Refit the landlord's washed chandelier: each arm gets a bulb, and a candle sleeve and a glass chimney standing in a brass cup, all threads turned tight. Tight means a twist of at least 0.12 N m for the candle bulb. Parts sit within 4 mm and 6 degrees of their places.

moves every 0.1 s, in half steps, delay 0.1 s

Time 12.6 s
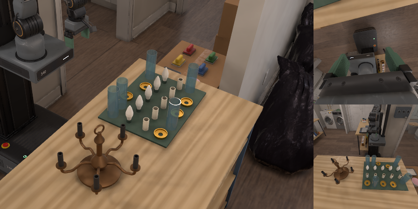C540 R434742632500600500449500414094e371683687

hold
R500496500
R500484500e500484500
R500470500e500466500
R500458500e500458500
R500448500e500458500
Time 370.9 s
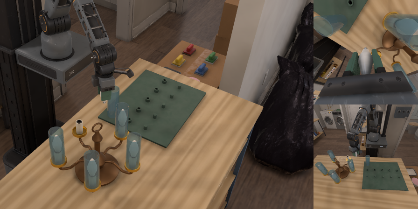C540 R469761565500600500542500409032e429666625

R476490479500460500500
R474490478500462500500
R474490478499460502500
R476492479497460500500
R476494479500460500500
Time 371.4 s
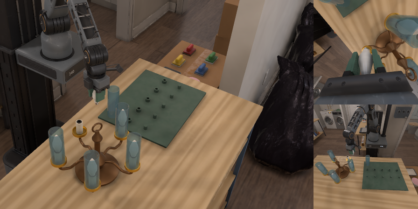C540 R461758559500600500573500432032e427666623

R475494480500460500500
R476496479500460500500
R476496479500460500500
R476498479499460502500
R476502479499460502500
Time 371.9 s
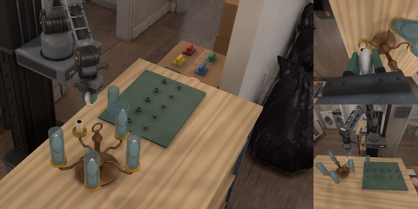C540 R455757553500600500594500465032e424666621

R476506479500460500500
R476514479500462500500
R475526480500462500500
R478538483500466500500
R488542489500478500500
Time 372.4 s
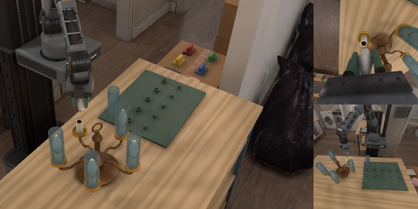C540 R448760548500600500600500503032e422668617

R495538496
R498522499
R500508500
hold
R502500501500498500500
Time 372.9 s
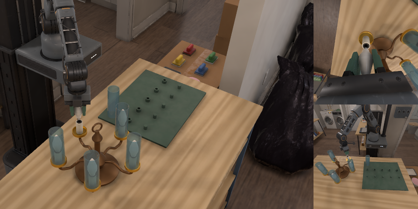C540 R446768546500600500599500513032e423671613

R500498500
hold
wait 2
R500502500
R502508501
R502512501
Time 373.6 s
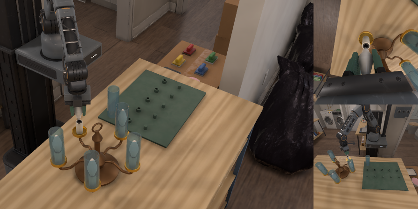C540 R446768546500600500599500513032e423671613

R502512501
R500510500
R500510500
R500510500
R500510500
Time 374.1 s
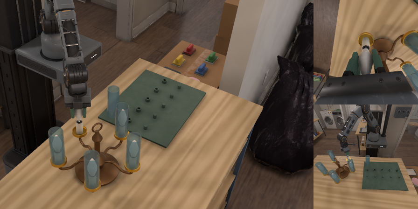C540 R446771546500600500599500513032e424672612

hold
R500500500
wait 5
R500500500500544500500
R500500500500588500500
R498502499500602500500
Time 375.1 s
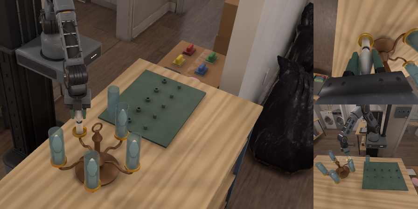C540 R446772546500600500599500490032e424673611

R498502499500602500500
R500502500500602500500
R500502500500602500500
R500502500500602500500
R500502500500602500500
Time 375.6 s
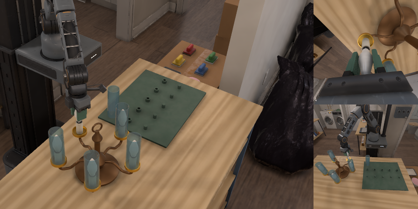C540 R446772546500600500555500417032e424673611

R500502500501602498500
R500502500501602498500
R499502502500602500500
R499502502500602500500
R499502502501602498500
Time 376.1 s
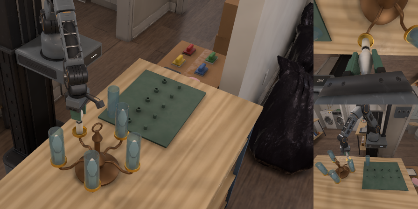C540 R446772546500600500461500408032e424673611

R500502500501602498500
R500502500500602500500
R500502500500602500500
R500502500501602498500
R500502500501602498500
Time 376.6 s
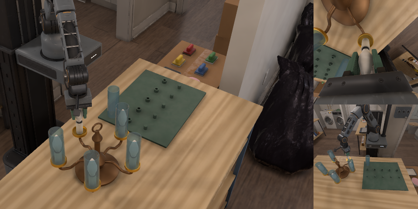C540 R446773546500600500402500482032e424673611

R500502500498602499500
R500502500498602499500
R500502500501600498500
R500502500500600497500
R500502500498602499500
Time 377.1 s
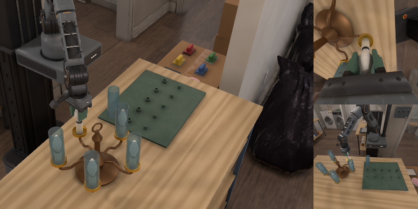C540 R446773546500600500430500571032e424673611

R500502500500604500500
R500502500500602500500
R500502500500602500500
R500502500498602499500
R500502500498602499500
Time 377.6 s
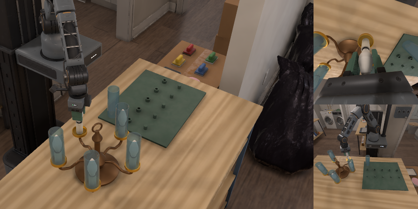C540 R446773546500600500531500595032e424673611

R500502500500602500500
R500502500500594500500
R500502500500558500500
R500502500500520500500
hold
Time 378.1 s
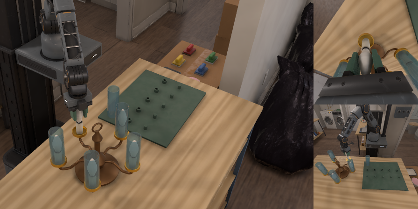C540 R446773546500600500587500550032e424673611

hold
R500502500500500500510
R500502500500498500509
hold
hold
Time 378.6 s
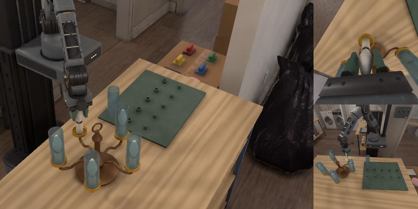C540 R446773546500600500587500549041e424673611

R500498500500476500500
R500498500500434500500
R501498498500406500500
R501500498500400500500
R500500500500398500500
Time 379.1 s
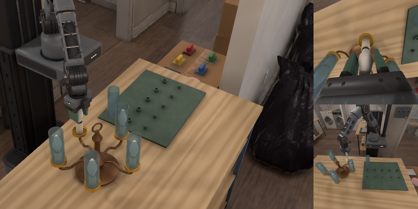C540 R446773546500600500542500591041e424673611

R500500500500396500500
R500500500500398500500
R500500500500398500500
R500500500500398500500
R500500500500398500500
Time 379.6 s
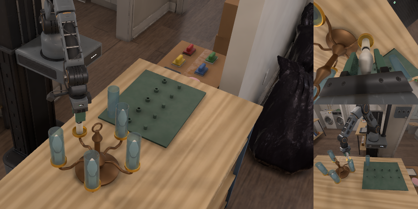C540 R446773546500600500447500585041e424673611

R500500500500398500500
R500500500500398500500
R500500500500396500500
R500500500500396500500
R498500499500398500500
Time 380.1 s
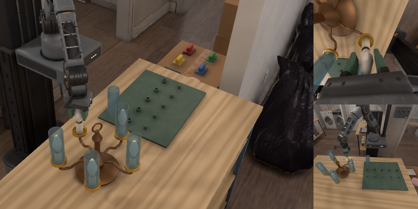C540 R446773546500600500401500512041e424673611

R498500499499398502500
R500500500499398502500
R502500501500398500500
R500500500500398500500
R500500500500398500500
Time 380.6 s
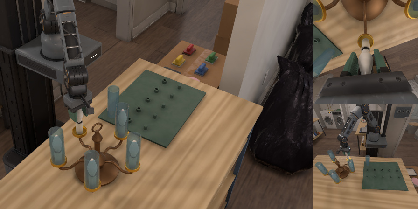C540 R446773546500600500435500424041e424673611

R500500500500398500500
R500500500500396500500
R500500500500396500500
R500500500499398502500
R500500500499398502500
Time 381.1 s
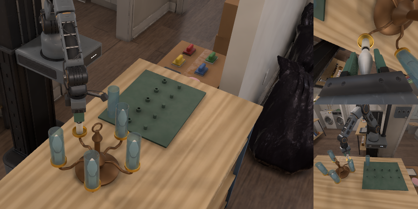C540 R446773546500600500538500408041e424673611

R500498500500398500500
R500498500500398500500
R500500500500398500500
R500500500500398500500
R500500500500398500500
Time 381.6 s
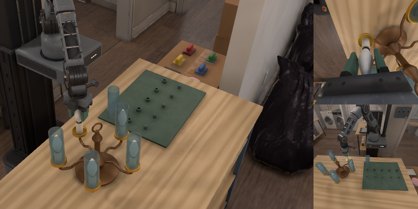C540 R446773546500600500598500481041e424673611

R500500500500420500500
R500500500500462500500
hold
hold
R500500500500502500487
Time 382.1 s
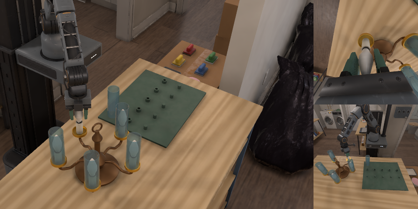C540 R446773546500600500598500518041e424673611

hold
hold
hold
hold
hold
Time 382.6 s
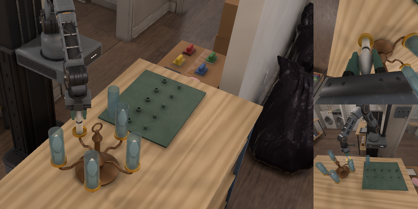C540 R446773546500600500599500517032e424673611

R500500500500506500500
R500500500500544500500
R500500500500582500500
R500500500498598499500
R500500500500602500500
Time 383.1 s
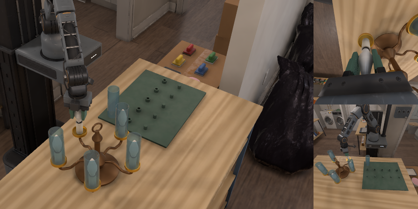C540 R446773546500600500594500465032e424673611

R500500500500604500500
R500500500498604499500
R500500500501602498500
R500500500501602498500
R500500500498602499500
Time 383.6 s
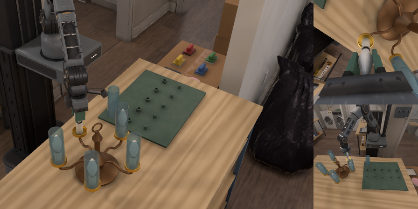C540 R446773546500600500522500402032e424673611

R501500498500602500500
R501500498500604500500
R501500498500604500500
R501500498500602500500
R501500498498602499500
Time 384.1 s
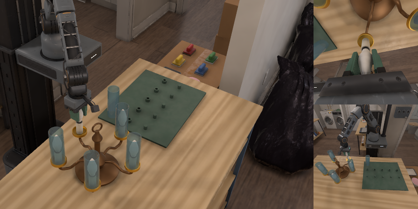C540 R446773547500600500430500428032e424673611

R501500498498602499500
R500500497501602498500
R500500497501602498500
R500500497498604499500
R500500497498604499500
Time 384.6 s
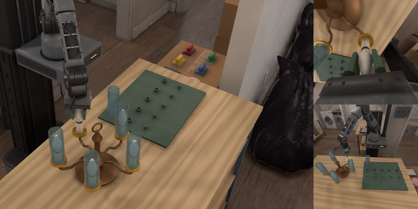C540 R446773547500600500402500519032e424673611

R500500497500602500500
R500500497500602500500
R500500497498602499500
R498500499498602499500
R498500499498602499500
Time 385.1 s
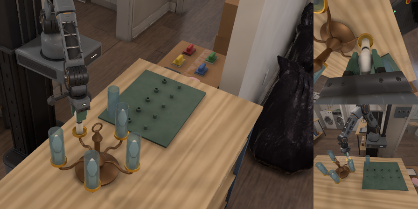C540 R446773547500600500462500592032e424673611

R498500499498604499500
R498500499498604499500
R498500499500602500500
R498500499500602500500
R498500499500602500500
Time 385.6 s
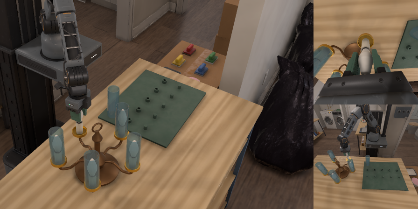C540 R446773546500600500556500583032e424673611

R498500499500596500500
R500500500500560500500
hold
hold
hold
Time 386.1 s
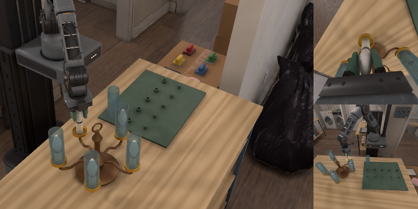C540 R446774546500600500587500549032e424673611

R499500502500500500510
R499500502500500500508
hold
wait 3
R501500498500476500500
R500500500500434500500
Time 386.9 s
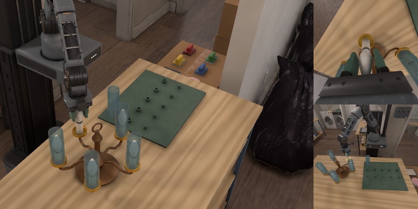C540 R446774546500600500586500551040e424673611

R500500500500406500500
R500500500500398500500
R500500500500398500500
R500500500500398500500
R500500500500398500500
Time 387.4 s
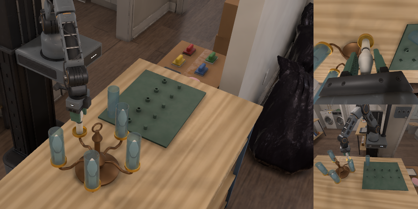C540 R446774546500600500513500599040e424673611

R500500500500398500500
R500500500500398500500
R500500500500398500500
R500500500500398500500
R500500500500398500500
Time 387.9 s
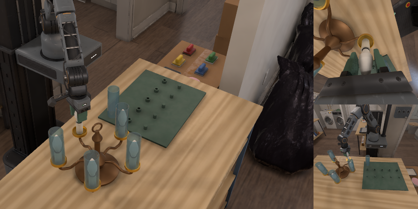C540 R446774546500600500425500566040e424673611

R500500500500396500500
R500500500500396500500
R500500500500398500500
R500500500500398500500
R500498500499398502500
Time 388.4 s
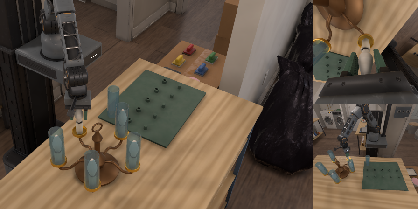C540 R446774546500600500404500473040e424673611

R500498500499398502500
R500500500500398500500
R500500500500398500500
R500500500500398500500
R500500500500398500500
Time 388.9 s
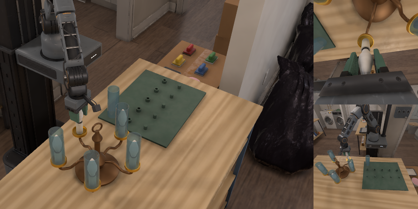C540 R446773546500600500470500405040e424673611

R500500500500398500500
R500500500500396500500
R500500500499396502500
R500500500499398502500
R500500500500398500500
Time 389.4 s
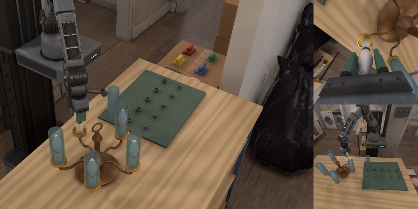C540 R446774546500600500556500417040e424673611

R500500500500398500500
R500500500500398500500
R500500500500398500500
R500500500500422500500
R500500500500464500500
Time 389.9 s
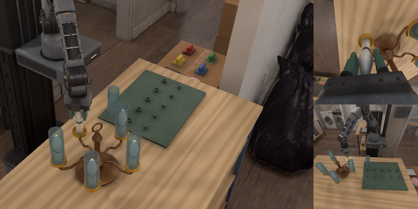C540 R446774546500600500600500508040e424673611

hold
hold
R500500500500500500488
hold
hold
hold
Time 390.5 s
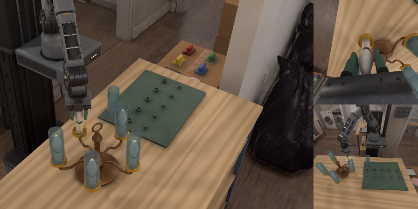C540 R446774546500600500599500517035e424673611

hold
hold
R500500500500508500500
R500500500500544500500
R500500500500582500500
R500500500500598500500
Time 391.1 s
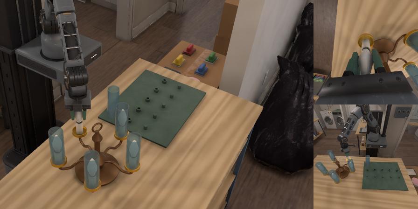C540 R446774546500600500600500493032e424673611

R500500500500602500500
R500500500498604499500
R500500500498602499500
R500500500501602498500
R500500500501602498500
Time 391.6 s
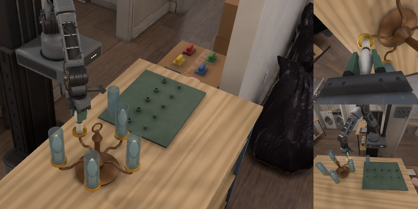C540 R446774546500600500550500413032e424673611

R500500500500602500500
R500500500500602500500
R500500500500604500500
R500500500500604500500
R500500500500602500500
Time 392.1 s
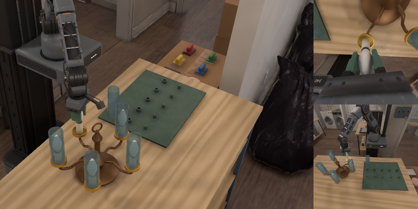C540 R446774546500600500454500411032e424673611

R500500500500602500500
R500500500500602500500
R500500500498602499500
R500500500498602499500
R500500500501598498500
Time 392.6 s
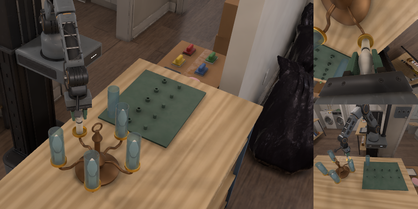C540 R446774546500600500402500479032e424673611

R500500500501574498500
R500500500500548500500
R500500500500536500500
R500500500498534499500
R500500500498534499500
